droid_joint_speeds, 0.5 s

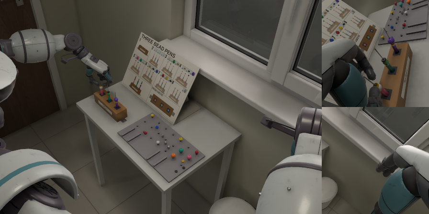R joints 63 103 -20 109 95 -64 16, 594 -582 1175, -1 0 -100, 100 0 -1, 119, tips 21 -14 152, 30 130 154, 6 130 155. L joints 97 63 -79 83 115 -53 -57, 770 387 828, 2 -5 -100, -46 89 -5, 6, tips 24 -39 133, 26 -77 135, 9 -54 91. Torso joints 416. Base. Camera -16 -640 1823, 57 47 -67, 64 -77 0

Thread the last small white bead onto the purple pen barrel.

[0.00, 0.00, 0.00, 0.00, 0.00, 0.00, 0.00, 0.00, 0.000, 0.000, 0.000, 0.000, 0.000, 0.000, 0.000, 0.000, 0.000, 0.08, 0.03, 0.04, 0.09, -0.05, -0.08, 0.13, 0.95, 0.000, 0.000, 0.000, 0.000, 0.000, 0.000, 0.000, 0.000, 0.003, 0.000, 0.000, 0.000, 0.000]
